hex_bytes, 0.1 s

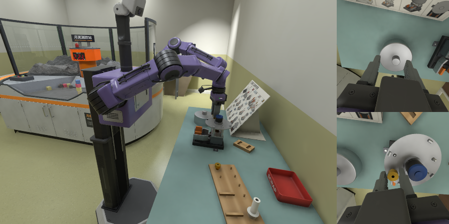R 262 355 808, 0 100 0, 4 0 -100, 29. L 310 326 1019, 0 100 0, -25 0 -97, 56. Base. Camera 507, 1 40 92, 100 -2 0

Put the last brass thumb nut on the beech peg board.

8008008007F8809AC7B1980080080080080080066E800800800
